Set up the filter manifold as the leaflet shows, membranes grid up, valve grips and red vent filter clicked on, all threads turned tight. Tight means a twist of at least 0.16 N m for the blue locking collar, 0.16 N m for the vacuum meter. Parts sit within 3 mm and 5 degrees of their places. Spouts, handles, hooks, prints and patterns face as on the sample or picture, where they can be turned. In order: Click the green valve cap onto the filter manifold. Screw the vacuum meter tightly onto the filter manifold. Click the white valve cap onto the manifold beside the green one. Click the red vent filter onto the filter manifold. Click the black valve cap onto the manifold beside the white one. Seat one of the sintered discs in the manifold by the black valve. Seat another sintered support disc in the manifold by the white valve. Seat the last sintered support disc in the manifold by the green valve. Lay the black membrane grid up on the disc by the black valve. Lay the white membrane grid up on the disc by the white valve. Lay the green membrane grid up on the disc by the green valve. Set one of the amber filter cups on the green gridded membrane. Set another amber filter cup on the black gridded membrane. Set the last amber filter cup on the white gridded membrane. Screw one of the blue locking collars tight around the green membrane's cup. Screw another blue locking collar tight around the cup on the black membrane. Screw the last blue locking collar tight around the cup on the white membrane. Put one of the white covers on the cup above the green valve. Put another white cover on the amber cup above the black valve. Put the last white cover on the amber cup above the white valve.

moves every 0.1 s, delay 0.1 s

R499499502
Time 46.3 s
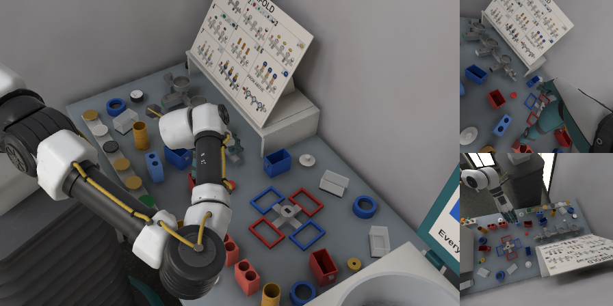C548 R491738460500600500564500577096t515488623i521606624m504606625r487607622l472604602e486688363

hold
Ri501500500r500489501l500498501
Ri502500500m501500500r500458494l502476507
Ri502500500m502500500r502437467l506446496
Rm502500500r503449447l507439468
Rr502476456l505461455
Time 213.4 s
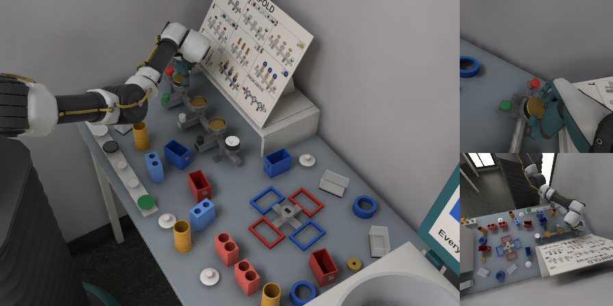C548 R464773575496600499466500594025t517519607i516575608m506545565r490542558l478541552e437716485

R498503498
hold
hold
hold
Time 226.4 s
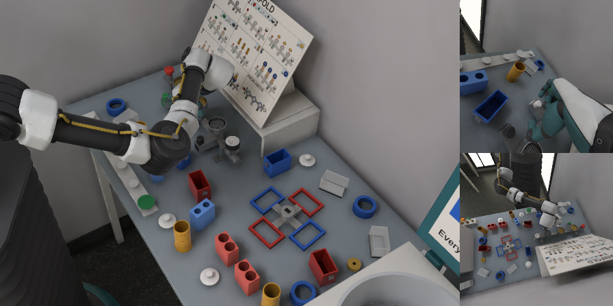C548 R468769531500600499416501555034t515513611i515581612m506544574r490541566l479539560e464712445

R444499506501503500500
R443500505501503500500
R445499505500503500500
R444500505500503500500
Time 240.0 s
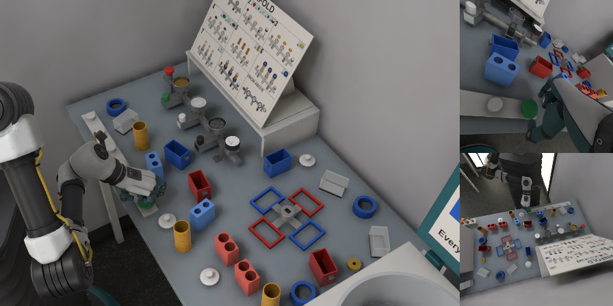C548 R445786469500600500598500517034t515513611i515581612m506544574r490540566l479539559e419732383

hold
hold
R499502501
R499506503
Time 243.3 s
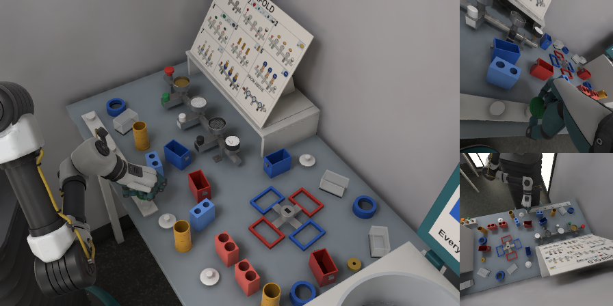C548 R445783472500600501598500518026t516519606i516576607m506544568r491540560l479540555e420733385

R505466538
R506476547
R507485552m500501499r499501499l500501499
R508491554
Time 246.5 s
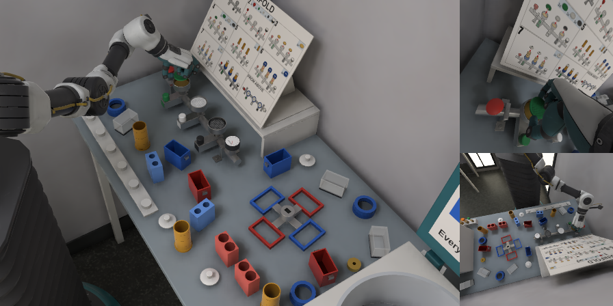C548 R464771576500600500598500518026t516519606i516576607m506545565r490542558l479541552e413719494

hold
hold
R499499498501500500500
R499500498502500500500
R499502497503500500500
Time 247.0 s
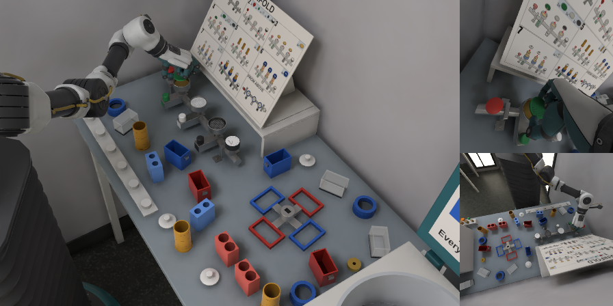C548 R464771575500600500598500518026t516519606i516576607m506545565r490542558l479541552e413720494

R499504498503500500500
R499505498
R499504499
hold
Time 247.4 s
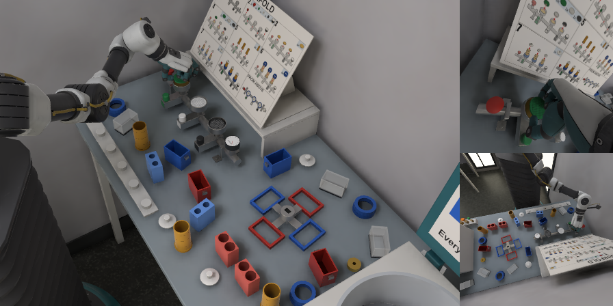C548 R464774575500600503598500518026t516519606i516576607m506545565r490542558l479541552e413722492

R499499499
hold
hold
Rt500502500i500498499
Rt501500500i500499500
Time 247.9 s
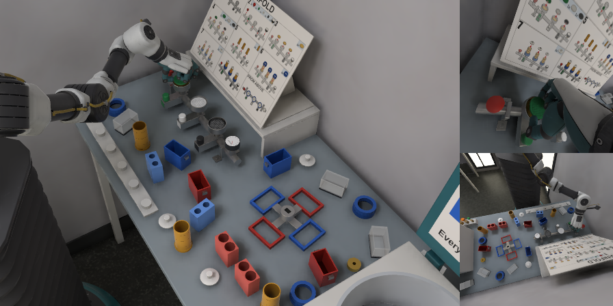C548 R464775575500600503598500518026t516519606i516576607m506545565r490542558l479541552e413722492

Rt499498500i500502500
Rt499496503i499504503
Rt498495504i499504504
Rm500500501r500500501l500500501
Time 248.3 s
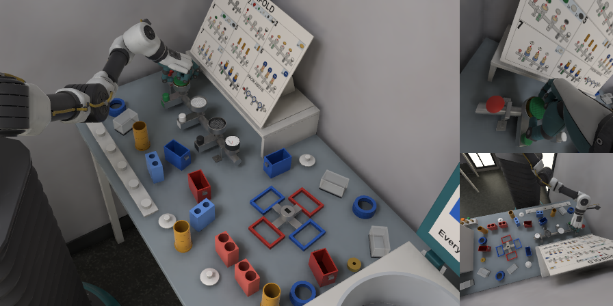C548 R464775575500600503598500518031t516516608i516579609m506545565r490542558l479541552e413722492

Rt500498501i500501501m500499505r500498503l500499504
Rm500499507r500497504l500499503
R499497499m500499507r500497504l500500503
R499496499r500500502l501498503
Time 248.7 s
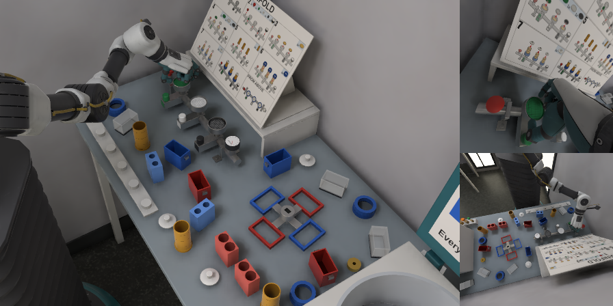C548 R464775575500600503598500518034t515513610i515581611m506544570r490540561l478540556e413722492

R497492496500499500500m500500503r500500502
R495485492500498500500r500500502l501499503
R491483484500496500500r500500502
R486483475500494500500l500500501
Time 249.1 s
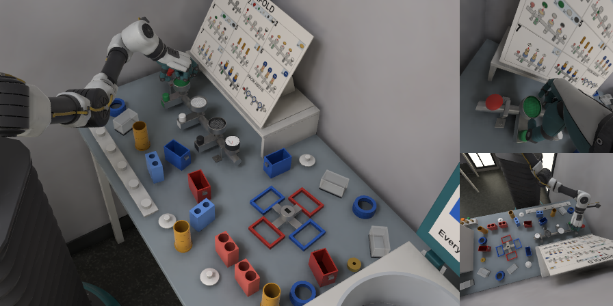C548 R462771573500600503598500520034t515513610i515581611m506543574r490539564l479539559e413724490

R481487467499491500500r500501501
R477488461499489500500r500501501
R475489457499488500500
R475490458499488500500
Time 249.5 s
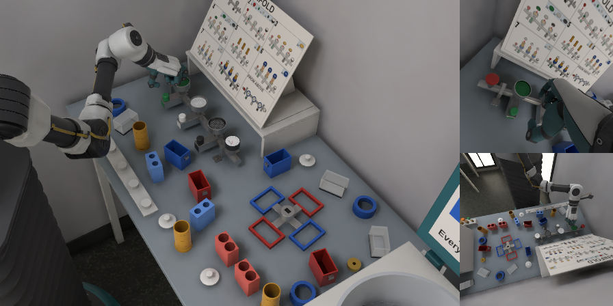C548 R454766559499600503595500532034t515513610i515581611m506543574r490540565l479539559e413736475

R477492461499489500500
R482494470499491500500
R488496481499494500500
R493498491
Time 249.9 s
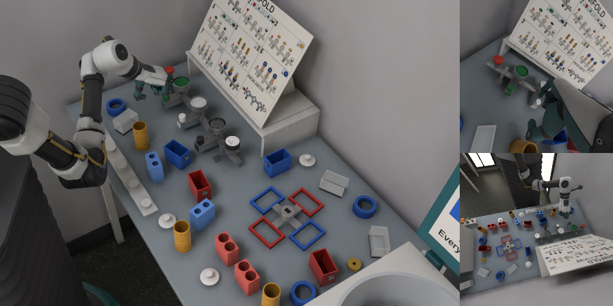C548 R446763545500600502589499546034t515513610i515581611m506543574r490540566l479539560e413744459

hold
hold
hold
hold
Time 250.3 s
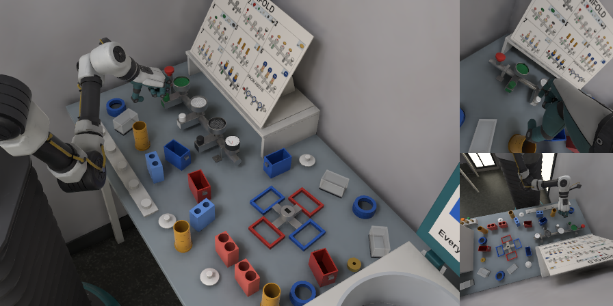C548 R445763543499600501588500547034t515513610i515581611m506543574r490540566l479539560e412745457

hold
R500498500
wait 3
Rt500499501i500501502m500500501
Rt501495507i500506508m499501512r500499505l500500501
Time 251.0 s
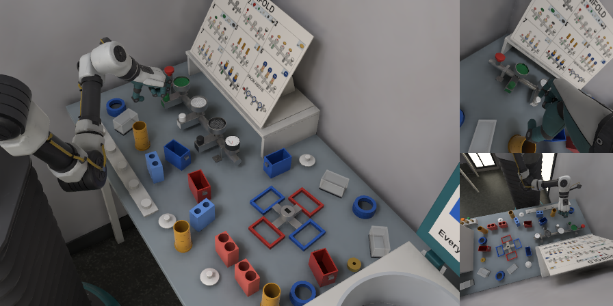C548 R446763544499600501588500547034t515513610i515581611m506543574r490540566l479539560e413745457

Rt502488512i502516513m499510532r499501525l501498514
Rt501481512i504520510m498538546r496526550l499510538
Rt499481506i505515504m499559537r497558549l494542546
Rt500487501i503505501m499552518r498559529l492564528
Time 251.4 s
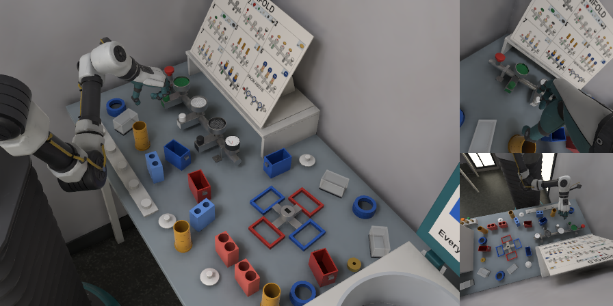C548 R446763544499600501588500547071t517497624i518601624m505565617r488550606l479540588e413745457

Rt499494499i502503500r501536507
Rm500510499r501516498l499526494
Rr500509498l500510495
Rr500507499
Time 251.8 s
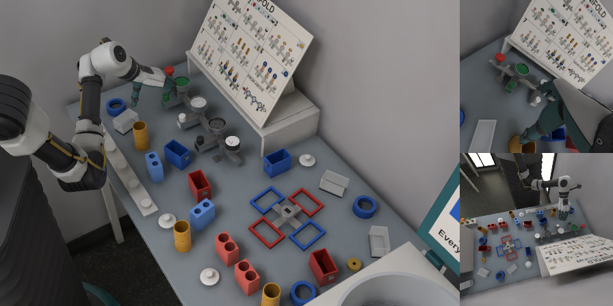C548 R446763544499600501588500547096t516488623i521606624m504606626r488601622l472601604e413745457

R497498497500499500500t499516501i500489501m500488500r500489500l500493503
R494498492500497500500i500488501r500488500l500492504
R490498484500494500500t500514501i500487501m500488500r500489500
R485498475500491499500t500512500i500489500m500488500r500489500l500493503
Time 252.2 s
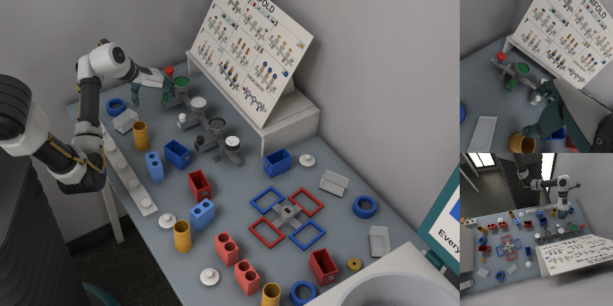C548 R444763542499600501587500549078t515502624i521594625m504596625r488594622l472597606e412745456

R482500470499489499500t500506500i500489500m500488500r500488500l501487503
R481503468499488499500t500505500i500491500m500490500
R484507473499490500500t500504500i500496500
R490510484t500503500i501500500m500500499
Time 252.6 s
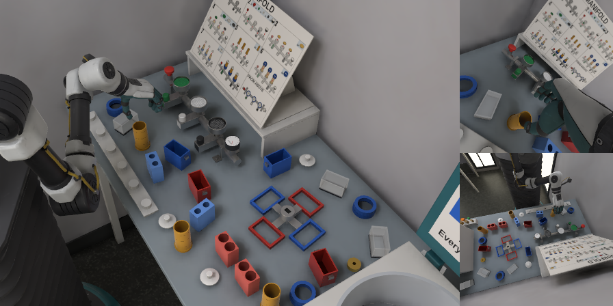C548 R437764530501600501578499562057t515510625i521582626m504583625r488582622l473584609e410749443

R496511494500498500500t500507500i500498500m500499500
R498508499t500501500i500499500
R499504500t500504499i500495499m500497500
R499501500t500498500i500500499m500499500
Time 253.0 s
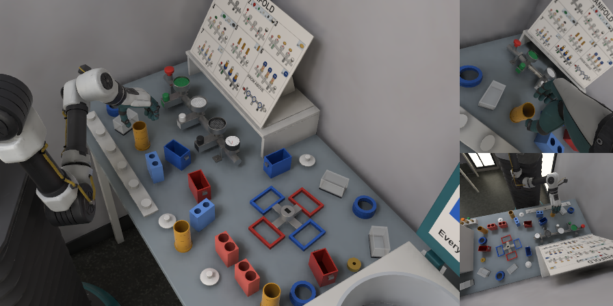C548 R436768527500600501576499565051t515515625i521581626m504581625r488582622l473583609e409750436

R499500500i500501500
hold
hold
hold
R498505501
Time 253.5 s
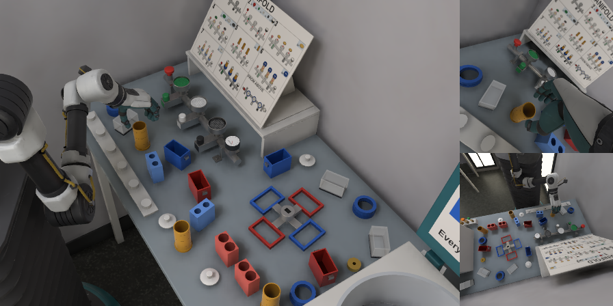C548 R436769527500600501576499565052t515513625i521581625m504580625r488582622l473583609e409750436

R498511501499501501500
R498514501
R498514501
R499514500
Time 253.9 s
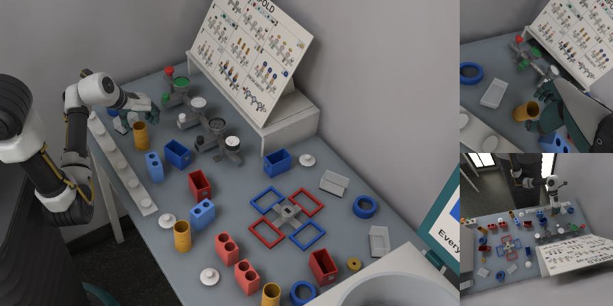C548 R435774527499600500577501564052t515513625i521581625m504580625r488582622l473583609e408750436

R499511499
R499505499
R499501500
hold
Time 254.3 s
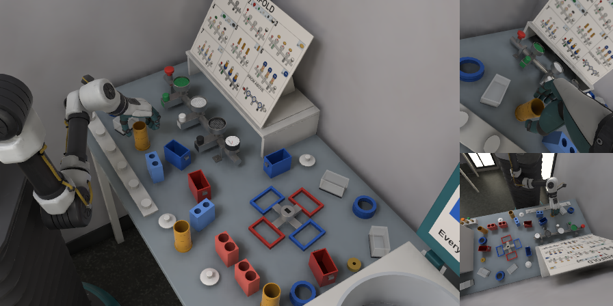C548 R435778527499600500577501564052t515513625i521581625m504580625r488582622l473583609e407750434

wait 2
R499498500
Rt500505500i500495500m500495500r500495500l500495500
hold
Rt500505500i500495500m500495500r500495500
Rt500504500i500495500m500495500r500495500l500496500
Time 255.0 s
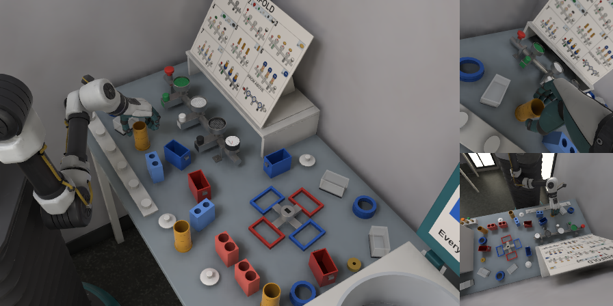C548 R435778527499600500577501564045t515517625i521577626m504577625r488578622l473579609e407750434

Rt500504500i500495500m500495500r500495500l500496500
Rt500504500i500495500m500495500r500495500l500496500
Rt500499500i500495500m500495500r500495500l500496500
Rt500502500i500499500m500499500r500494500l500494500
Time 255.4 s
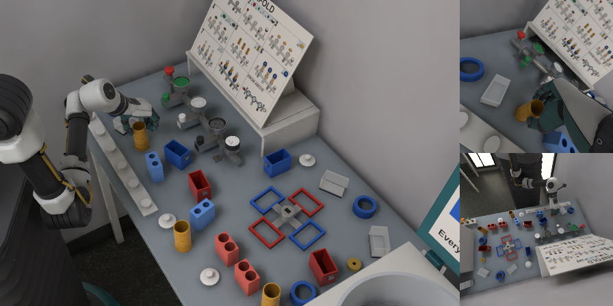C548 R435778527499600500577501564037t515520625i521572626m504572625r488572622l473575609e407750434

Rt500508498i500498499
Rt501514497i500497499m500500499
R499497500i500495499m500498499
R499494500t501511498i500492498m500495498r500499500l500498500
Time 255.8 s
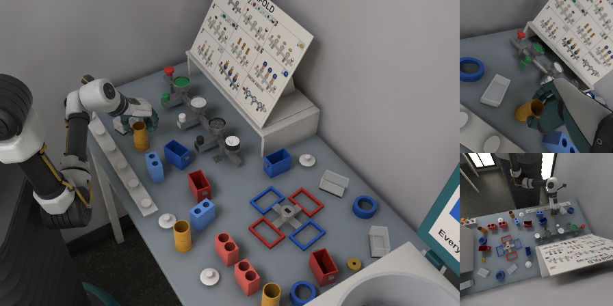C548 R435778527499600500577501564035t515522624i521572625m504572626r488567622l473569609e407750434

R499488501
R500481502l500499500
R503473506500498500500i499493499m500495499
R507466513500494500500
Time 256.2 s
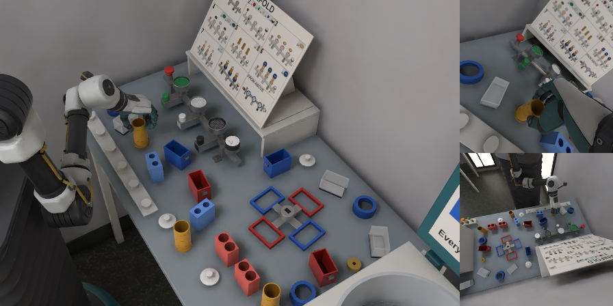C548 R435774527499600500577501564035t515522624i521571625m504572625r488566622l473568609e408750436

R512464522500489500500
R517466530500485500500
R520473535500484500500
R521478539500483500500
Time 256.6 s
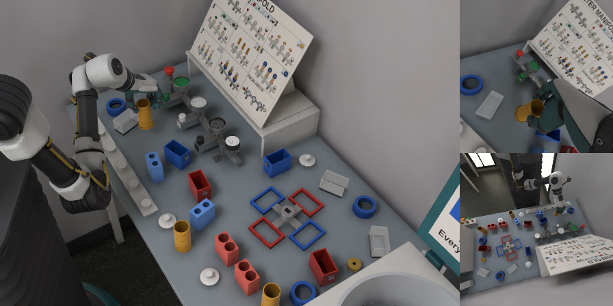C548 R441760536499600500567501574035t515522624i521572625m504572625r488566622l473568609e419746445

R522482540500483500500
R522483540501482500500
R523484540501482500500
R523485540501483500500
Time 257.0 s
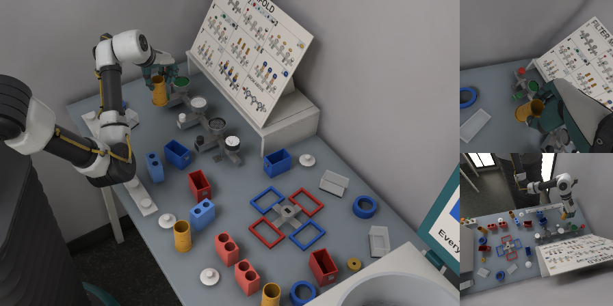C548 R450753552499600499546501589035t515522624i521572625m504572625r488566622l473568609e432738458

R522487540501484500500
R521491538501484499500
R517497530501488499500
R510505518501493500500
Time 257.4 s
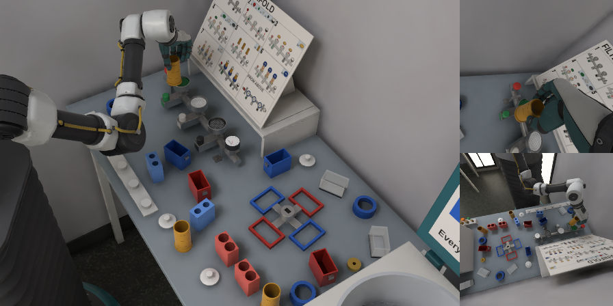C548 R460748569499600499523501597035t515522624i521572625m504572625r488566622l473568609e436727474

R504509508
R500507502
R499503500
R498501499
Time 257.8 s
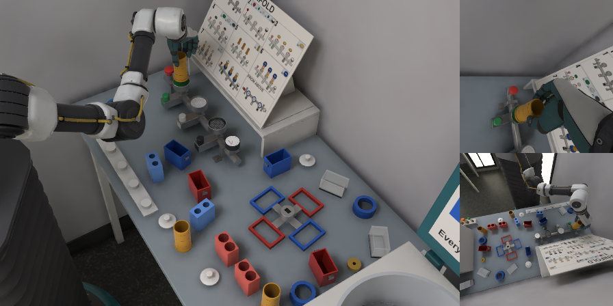C548 R464751575499600499517501599035t515522624i521572625m504572625r488566622l473568609e435724478

hold
R499499499
hold
hold
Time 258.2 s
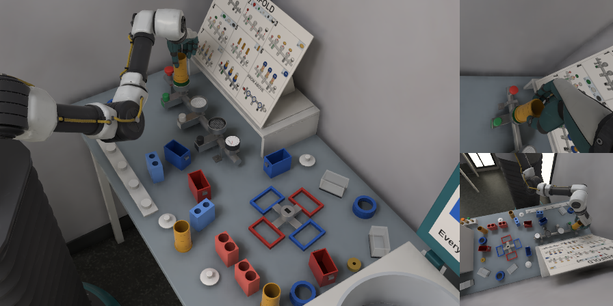C548 R464752575499600500517501598035t515522624i521572625m504572625r488566622l473568609e435724478

hold
Rt500510498i500493499
hold
R498498498
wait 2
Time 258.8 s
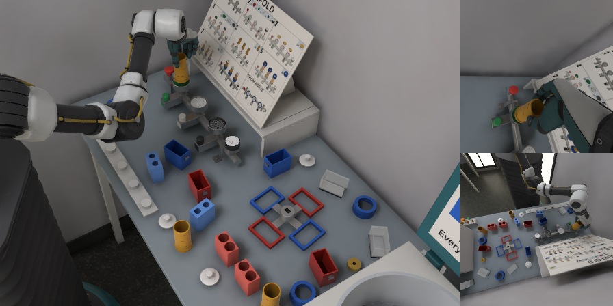C548 R463752575499600500517500598035t515522624i521571626m504572625r488566622l473568609e435724478

hold
R499499499
R499501499
R498502499
R498503499
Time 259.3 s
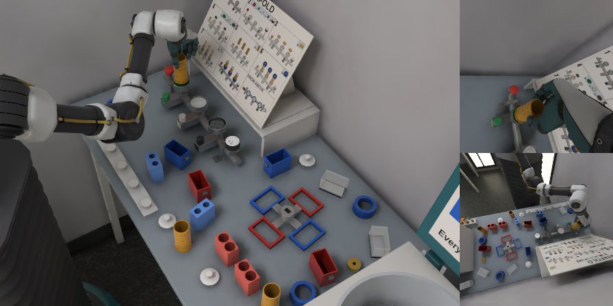C548 R463753575499600500517501598035t515522624i521571626m504572625r488566622l473568609e435724478

R499503499
R499503499
R499503499
R499503499
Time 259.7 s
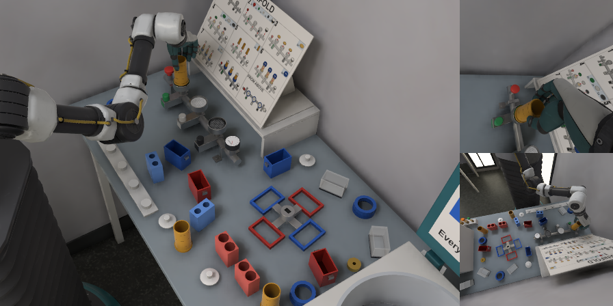C548 R463755575499600500517501598035t515522624i521571626m504572625r488566622l473568609e434725478

R499502499
hold
hold
Rt500508499i500495499m500497499
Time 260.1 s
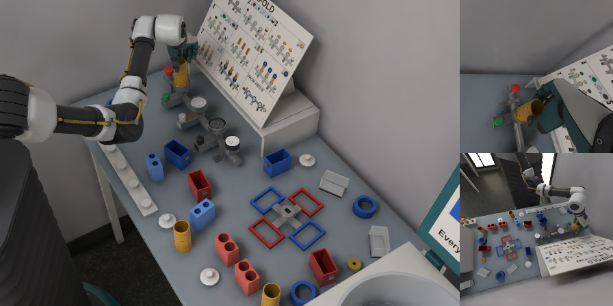C548 R463756575499600500517500598035t515522624i521571626m504572625r488566622l473568609e434725477

Rt500503500i500498500m500499500
Rt500499500i500501500m500501500r500501500l500501500
Rt500497500i500504500m500504500r500504500l500504500
Rt500495500i500506500m500505500r500506500l500506500
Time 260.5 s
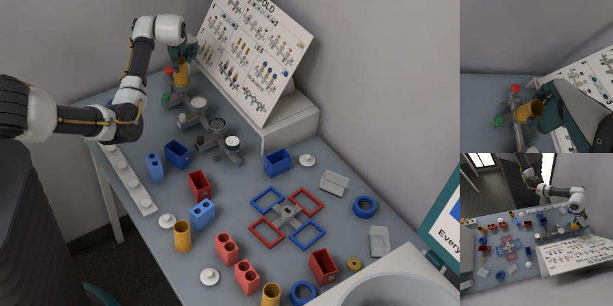C548 R463756575499600500517500598037t514520624i521572626m504572625r488566622l473568609e434725477

Rt500492500i500509500m500508500r500513500l500514500
Rt501494500i500506500r500512500l500512500
hold
hold
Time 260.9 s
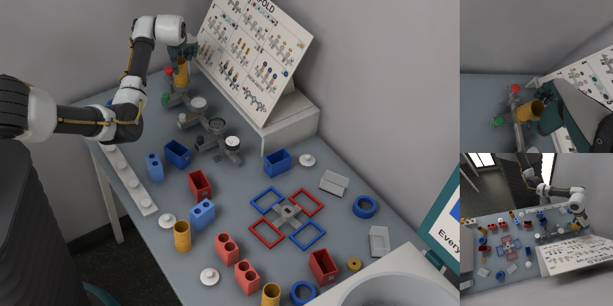C548 R463756575499600500517501598053t515513624i521581626m504580625r488579622l472582609e434725477

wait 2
R499497499
R499494499t500501500
R500487498
R501480496
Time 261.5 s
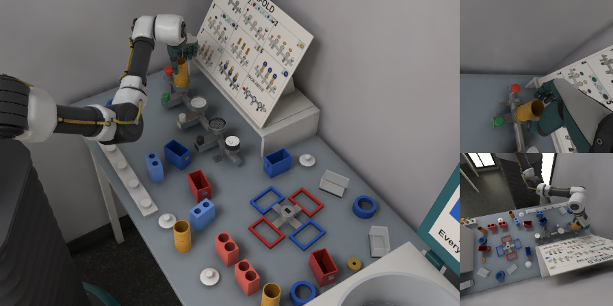C548 R463756575499600500517501598053t515512624i521581626m504581625r488581622l472583609e434725477

R504475491500497499500
R509474484500493499500
R514480478500488500500
R516488475500485501500
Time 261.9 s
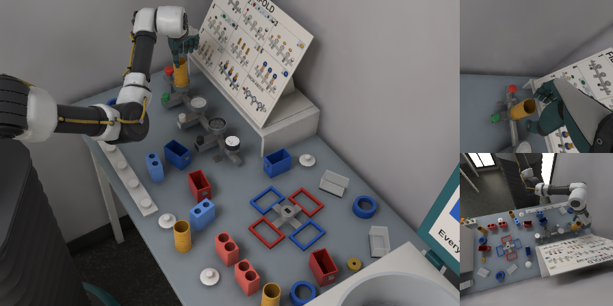C548 R465747572500600500513500599053t515513624i521581626m504581625r488581622l472583609e439723475

R517495474500484500500
R516499475500484500500
R515502477500485500500
R513502480500486500500
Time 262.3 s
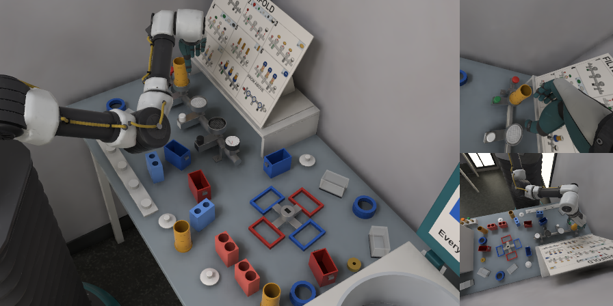C548 R473745561500600500491500600053t515513624i521581626m504581625r488581622l472583609e453718464

R509501484500490500500
R505500489500494500500
R502499494500497500500
hold
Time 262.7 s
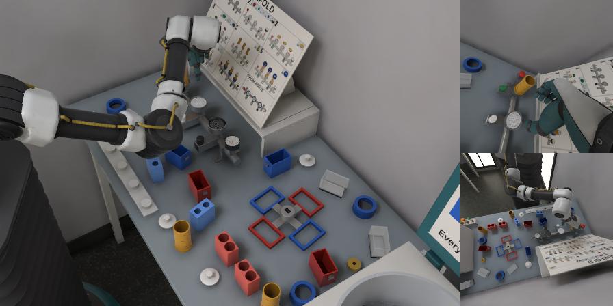C548 R477746555500600500476500597053t515513624i521581626m504581625r488581622l472583609e460713458

hold
hold
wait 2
R499499500
hold
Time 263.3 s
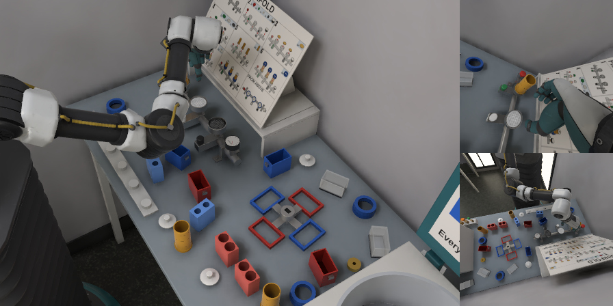C548 R478746554500600500475500597053t515513624i521581626m504581625r488581622l472583609e460713457

hold
hold
B500500497
B500500489
B500500476
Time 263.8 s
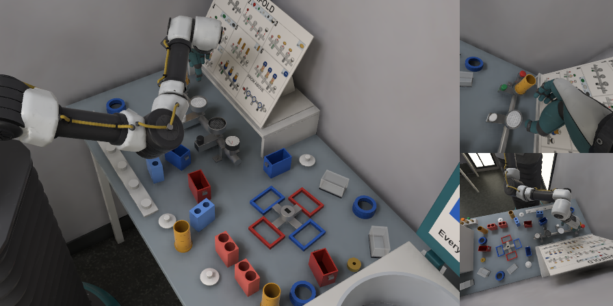C548 R478746554500600500475500597053t515513624i521581626m504581625r488581622l472583609e460713457

B500500463
R499498498 B500500452
B499500443
B499501434
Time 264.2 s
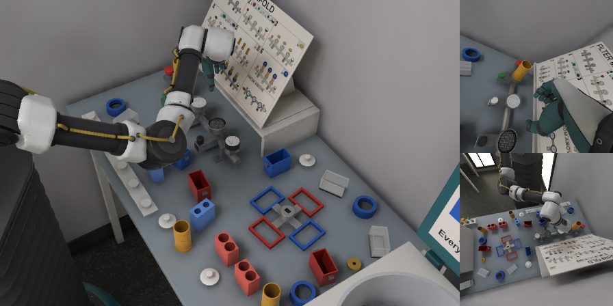C548 R490746541500600500485500599053t515513624i521581626m504581625r488581622l472583609e462713446

B500501427
B500500424
B500500421
B499500421
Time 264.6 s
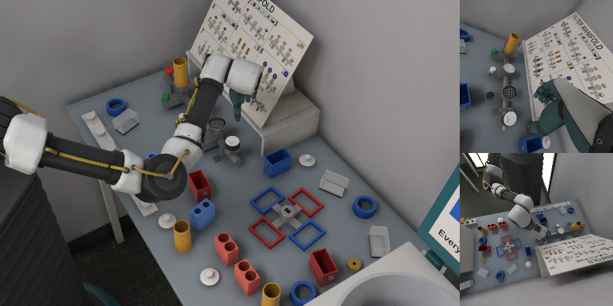C548 R510746510500600500505500600053t515513624i521581626m504581625r488581622l472583609e464713423

B499501423
B499500428
B500500436
B500500444
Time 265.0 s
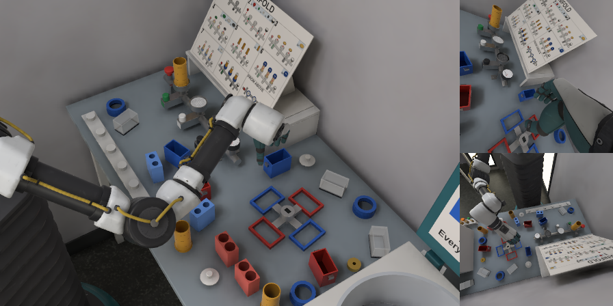C548 R524746471500600500528500596053t515513624i521581626m504581625r488581622l472583609e459713397

B500501453
B500501465
B500500477
B500500490
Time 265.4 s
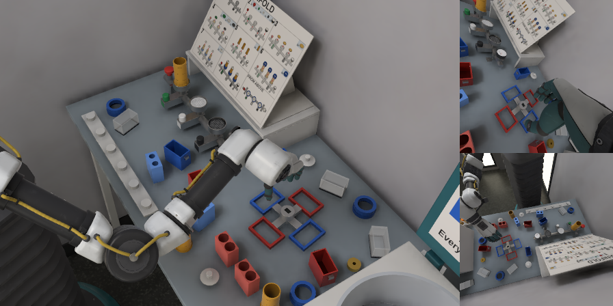C548 R529746446500600500541500591053t515513624i521581626m504581625r488581622l472583609e454713382

hold
hold
hold
hold
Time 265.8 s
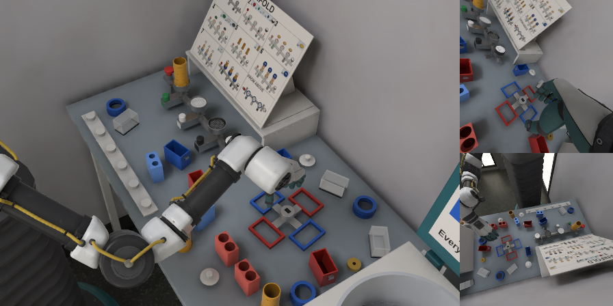C548 R529746443500600500543500590053t515513624i521581626m504581625r488581622l472583609e453713380

hold
R498501492500497500500
R497504482500493500500
R496508468500489500500
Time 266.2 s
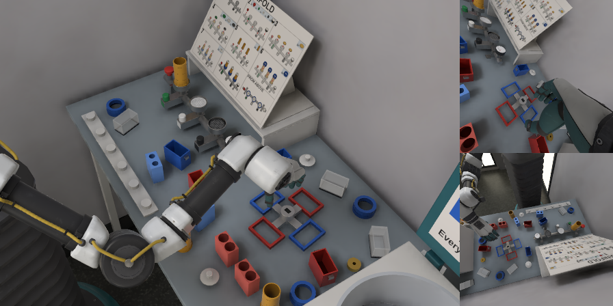C548 R529747442500600500541500591053t515513624i521581626m504581625r488581622l472583609e453713379

R495512457500485500500
R495514450500482500500
R495515448501481500500
R494515448501481500500
